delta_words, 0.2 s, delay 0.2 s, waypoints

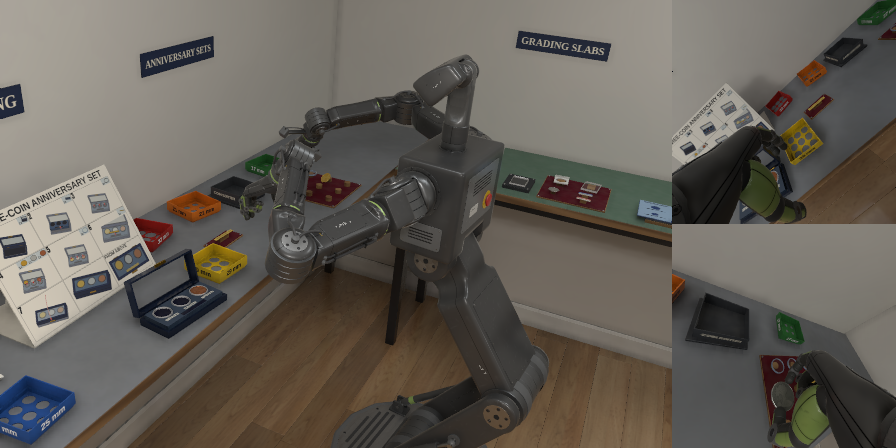R -61 807 1997, 6 100 3, -42 -1 91, 22, tips 17 21 107, 17 71 108, 6 45 63, -10 43 56, -22 42 51. L -133 740 1485, 0 100 -1, 84 -1 -54, 77, tips 15 -1 125, 24 -93 125, 6 -93 125, -10 -40 66, -22 -39 60. Base. Camera 944, 3 45 89, 100 -6 0

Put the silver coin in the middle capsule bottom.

R left 3 up 1 near 4 tipaway 0 close 15t500503499i501495498m500500500r500500500l501499501 L left 3 down 1 near 4 tipaway 0 close 1t500500500i500500501m500501500r500500500l500500500 B499532548
